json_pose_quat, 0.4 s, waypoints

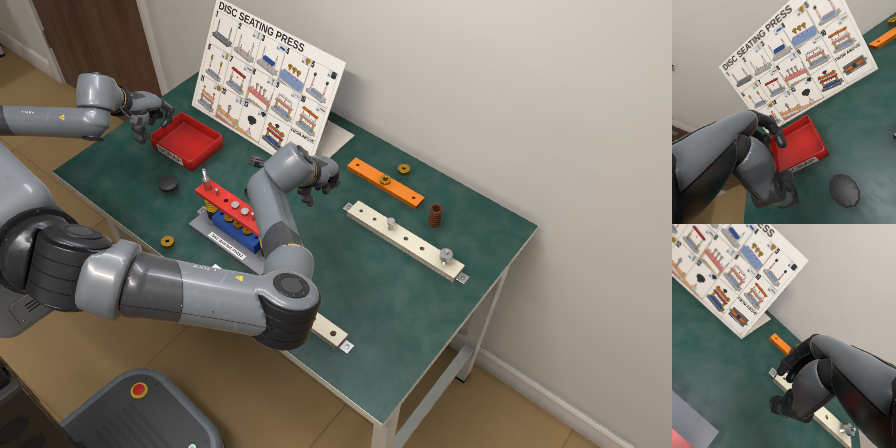R 609 -152 153, 0 1 -100, 98 21 1, 30, tips 17 23 123, 26 70 125, 6 69 125, -13 40 67. L 490 259 144, 0 0 -100, -97 -26 0, 19, tips 17 -22 108, 26 -70 109, 6 -44 75, -13 -40 67. Base. Camera -29 -815 1222, 45 42 -79, 69 -73 0
{"right": {"position": [0.609, -0.152, 0.153], "rotation": [0.002, -0.629, -0.777, -0.006], "gripper": 0.030, "thumb": [0.017, 0.023, 0.123], "index": [0.026, 0.070, 0.125], "middle": [0.006, 0.069, 0.125], "ring": [-0.013, 0.040, 0.067]}, "left": {"position": [0.490, 0.259, 0.144], "rotation": [0.001, 0.792, -0.610, 0.001], "gripper": 0.019, "thumb": [0.017, -0.022, 0.108], "index": [0.026, -0.070, 0.109], "middle": [0.006, -0.044, 0.075], "ring": [-0.013, -0.040, 0.067]}, "base": [0.000, 0.000, 0.000]}

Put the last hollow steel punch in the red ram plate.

{"right": {"position": [0.719, -0.259, 0.104], "rotation": [0.001, -0.632, -0.775, -0.004], "gripper": 0.029, "thumb": [0.017, 0.024, 0.123], "index": [0.026, 0.070, 0.124]}, "left": {"rotation": [0.000, 0.792, -0.610, 0.001], "ring": [-0.013, -0.040, 0.066]}}
